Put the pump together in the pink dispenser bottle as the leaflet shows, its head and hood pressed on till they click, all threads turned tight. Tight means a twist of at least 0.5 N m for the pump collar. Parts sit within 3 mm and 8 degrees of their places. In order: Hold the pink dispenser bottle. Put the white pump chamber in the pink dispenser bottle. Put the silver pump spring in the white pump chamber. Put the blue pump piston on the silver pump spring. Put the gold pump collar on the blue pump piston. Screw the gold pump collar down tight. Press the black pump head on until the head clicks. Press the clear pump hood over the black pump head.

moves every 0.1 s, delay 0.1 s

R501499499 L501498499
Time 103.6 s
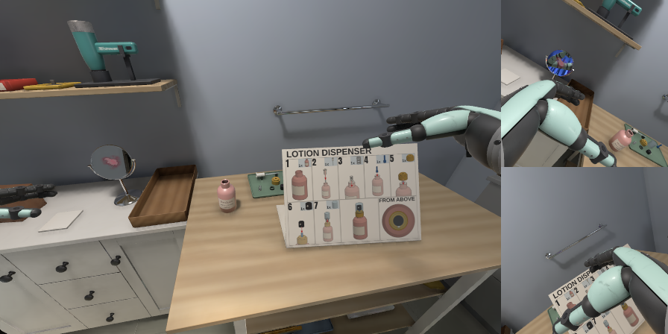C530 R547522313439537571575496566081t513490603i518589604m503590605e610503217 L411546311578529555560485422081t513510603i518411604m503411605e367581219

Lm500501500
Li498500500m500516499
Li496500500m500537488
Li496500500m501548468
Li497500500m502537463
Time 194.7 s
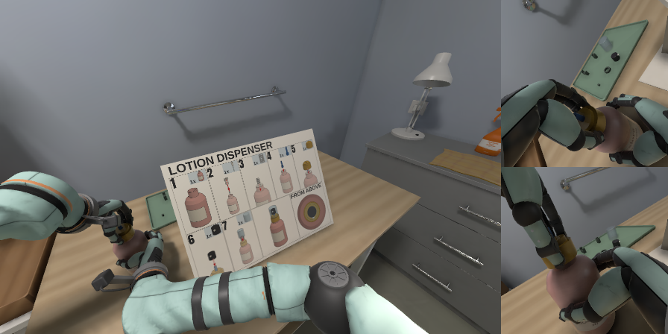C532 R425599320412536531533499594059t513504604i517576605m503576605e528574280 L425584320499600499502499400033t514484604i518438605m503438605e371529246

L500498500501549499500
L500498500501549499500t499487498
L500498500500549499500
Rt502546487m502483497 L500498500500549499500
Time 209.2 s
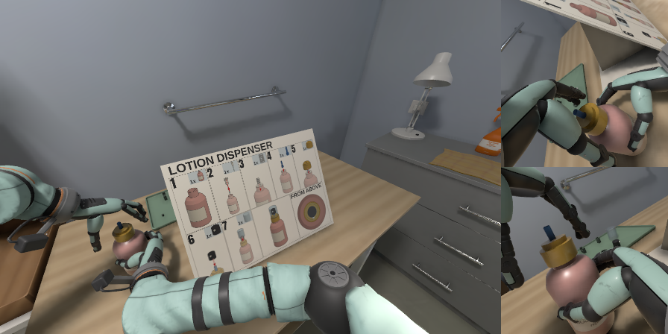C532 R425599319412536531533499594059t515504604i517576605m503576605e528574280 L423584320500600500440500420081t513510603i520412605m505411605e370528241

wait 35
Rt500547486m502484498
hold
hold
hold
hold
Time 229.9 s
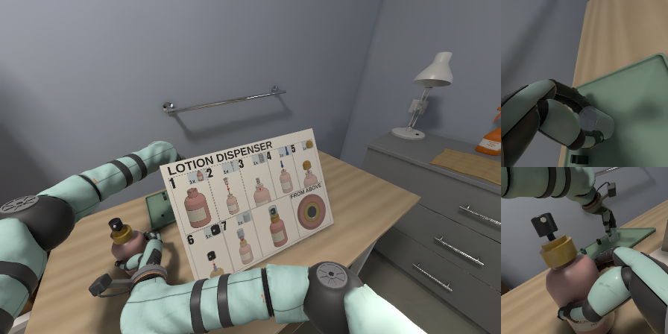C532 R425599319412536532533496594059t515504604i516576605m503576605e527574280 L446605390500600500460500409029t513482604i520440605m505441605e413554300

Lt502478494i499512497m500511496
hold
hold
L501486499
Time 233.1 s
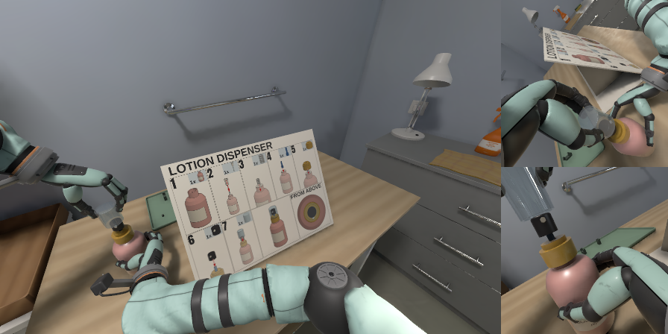C532 R425599319412536532533496594059t515504604i517576605m503576605e528574280 L424567320500600500413500451028t514482604i521440605m505442605e371528245

L501513498
L501510498
L501507499
L500506499
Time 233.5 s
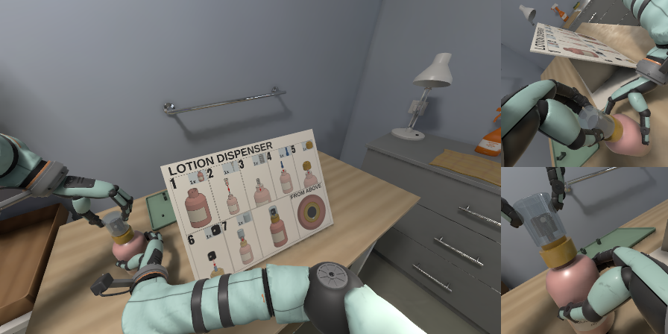C532 R425599319412536532533496594059t515504604i517576605m503576605e528574280 L424573320500600500413500451028t514482604i521440605m505442605e371528245

L500506499
L501507499
L501509499
L500511499
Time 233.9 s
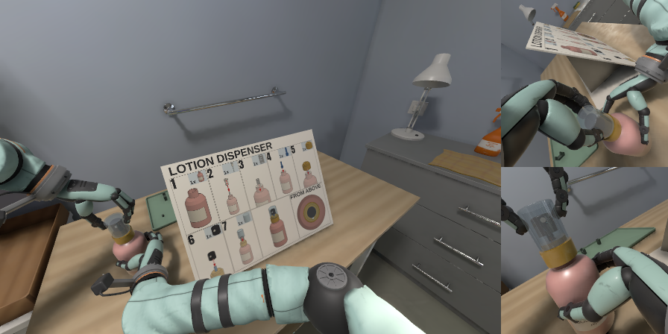C532 R425600320412536532533496594059t515504604i517576605m503576605e527574280 L424574320500600501413501451028t513482604i521440605m505442605e371528245

L500510499
hold
L500509499
hold
L500508499
L500504499
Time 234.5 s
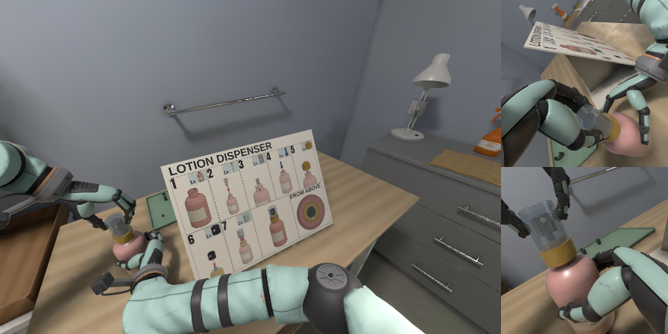C532 R425600320412536532533496594059t515504604i517576605m503576605e527574281 L424575321500600501413501451028t513482604i521441605m505442604e371528246

L500500499
L500496499
L500493498
hold
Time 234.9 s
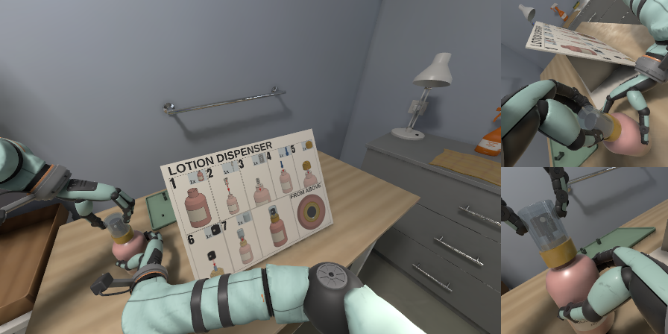C532 R425599319412536532533496594059t515504604i518576605m503576605e527574280 L424573320500600500413500451028t513482604i521440605m505442605e371528245

L501495498
Lt502476493m500512496
hold
Lt502471490i497516496m500514495
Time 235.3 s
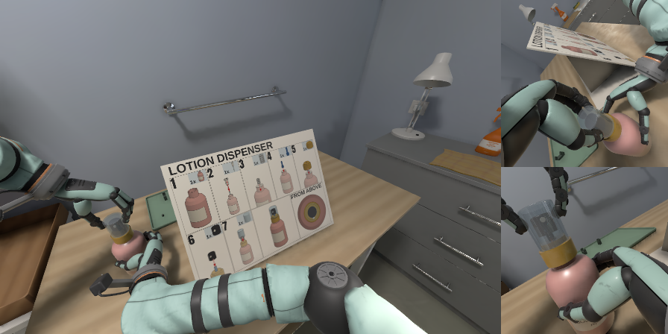C532 R425599319412536532533496594059t515504604i518576605m503576605e528574280 L424573320500600500413500451028t513482604i521440605m505442605e371528244

L501498499t504460481i497522492m500520491
Rt501537493i499475498m501488499 L501500499t503467487i497517494m500516493
Rt500513500i500491500m500496500 Lt501488498i499506499m499505499
R501499499t500499500i500501500m500501500 Lt500501500i500499500m499499500
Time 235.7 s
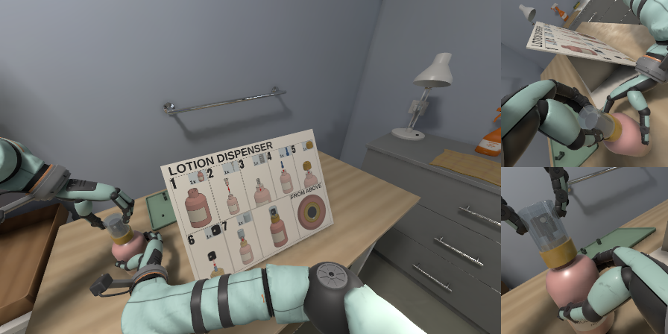C532 R425599319412536532533496594060t515503604i517576605m503576605e528574280 L424574320500600500413500451028t513482605i520441605m506442605e371528244

Rt500499500i500501500m500501500 Lt500501500i500498500m499498500
Rt500499500i500502500m500502500 Lt500502500i500498500m500498500
Rt500499500i500502500m500502500 Lt500502500i500497500m500498500
Rt500496499i500505500m500506500 Lt500505499i500494500m500494500
Rt499490499i500510499m500510500 Lt500509499i500490500m500488500
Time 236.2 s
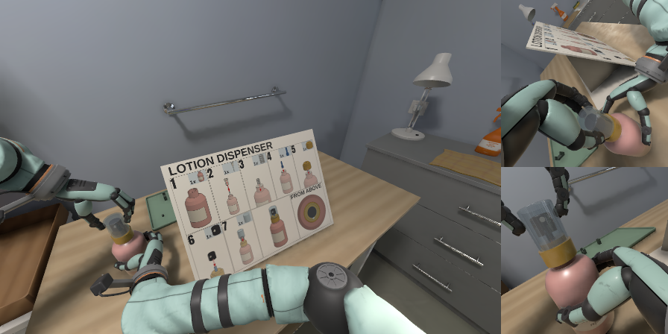C532 R425600319412536532533496594066t515500604i518579605m503579605e527574280 L424574320500600500413500451034t513485605i521438606m505439605e371528244

Rt498488499i500509499m500510500 Lt500509500i500491500
Ri500506499 Lt500506500
Li499497500
Rt499500500
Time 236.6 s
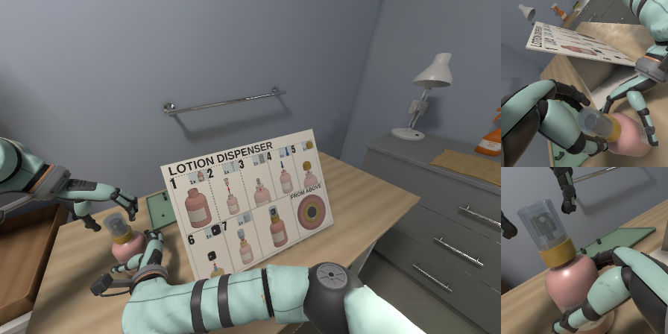C532 R425600319412536532533496594081t513488603i518589604m503589605e527574280 L424574320500600500413500451054t513494604i520428606m505428605e371528245

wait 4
L501497499
L501487499500497500500
R501497499501500500500 L500476499500493500500
R502493499501501501500 L497472497499490499500
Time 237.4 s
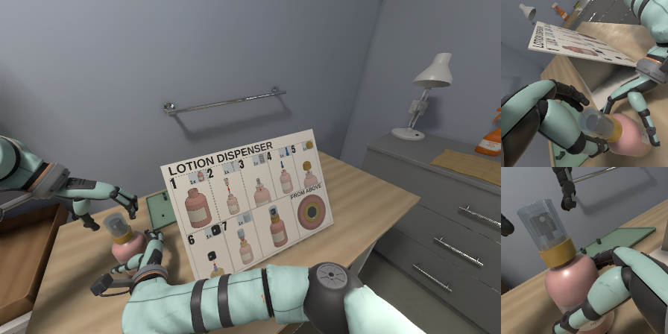C532 R425600319412536532533496594081t513489603i518589604m503589605e528574280 L424570320500600500414500448054t513494604i520427606m505428605e371527244

R503488498501501503500 L494473496498487498500
R503482497501501504500 L489479496497485496500e499500491
R504478496502501504500 L485485496496484495500
R505476494502502505500e502485505 L483489495496484494500
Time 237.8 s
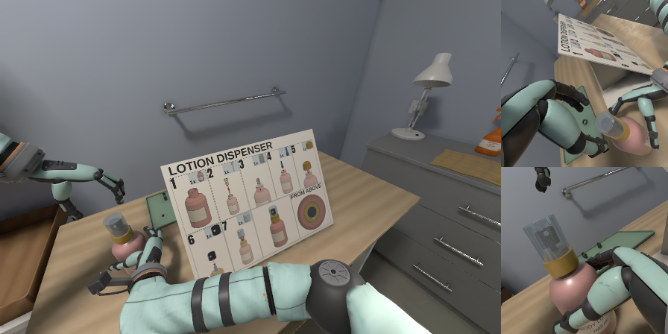C532 R425594318412532534534496594081t513489603i518589604m503589605e529572281 L420560319505600497427501432054t513494604i520427606m505428605e371526238

R506475491502502506500e501479506 L483490494496483494500
R507475486503502507500e502483505 L483489493496483495500
R509477483503502507500e503490503 L483489494496484495500
R510479480503502507500e502492502 L484489495496484495500
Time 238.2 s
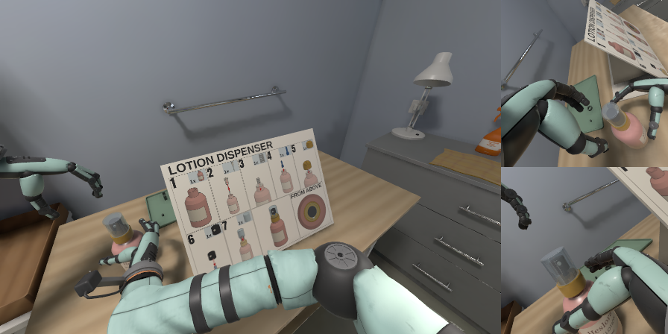C532 R428583314410522537538496593081t513489603i518589604m503589605e530564283 L412556316515599493447502415054t513494604i520427606m505428605e371524231

R510482477503502507500 L485490495496485495500
R510486474503502507500 L488492495497488496500
R510489474503502506500 L492494496498491497500
R509492477502502505500 L496496498
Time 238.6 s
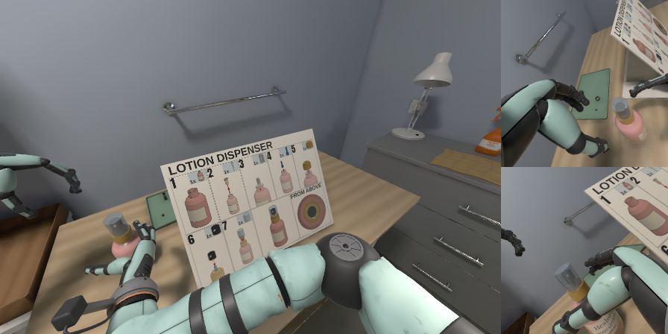C532 R432576304409512541541496591081t513489603i518589604m503589605e531561284 L406553315524597492465500406054t513494604i520427606m505428605e372522226

R507494481501502504500e495495499
R504497489501501502500e496496499
hold
hold
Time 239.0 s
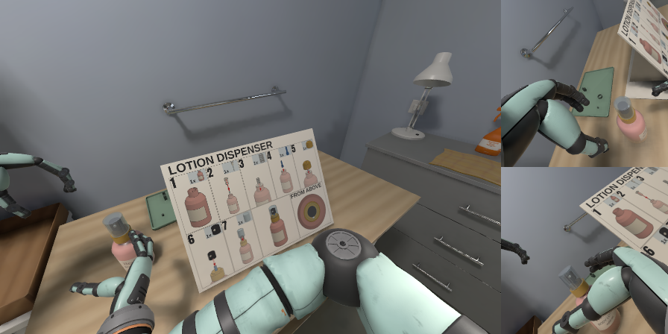C532 R435575298410507543543496590081t513489603i518589604m503589605e529560284 L405553315525596492468500405054t513494604i520427606m505428605e372522226

hold
hold
hold
hold
